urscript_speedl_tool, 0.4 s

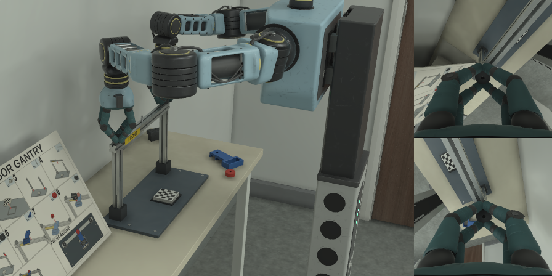R -95 676 1823, 0 100 0, -75 0 67, 0, tips 19 -6 131, 19 6 131, -19 8 130, -19 -5 130. L -197 675 1539, 1 100 0, 96 0 28, 0, tips 19 5 130, 19 -8 131, -19 -7 130, -19 6 131. Base. Camera 924, 2 40 92, 100 -4 0

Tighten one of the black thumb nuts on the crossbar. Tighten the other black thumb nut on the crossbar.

speedl(in_tool([0.000, 0.000, 0.000, 0.00, 0.00, 2.06]), a=5) # right
rq_move(255) # right
set_thumb([0.000, 0.000, 0.000]) # right
set_index([0.000, 0.000, 0.000]) # right
set_middle([0.000, 0.000, 0.000]) # right
set_ring([0.000, -0.001, 0.002]) # right
speedl(in_tool([0.000, 0.001, 0.001, 0.01, -0.01, 2.06]), a=5) # left
rq_move(255) # left
set_thumb([0.000, 0.000, 0.000]) # left
set_index([0.000, 0.000, 0.000]) # left
set_middle([0.000, 0.000, 0.000]) # left
set_ring([0.000, 0.003, 0.002]) # left
set_base([0.000, 0.000, 0.000])
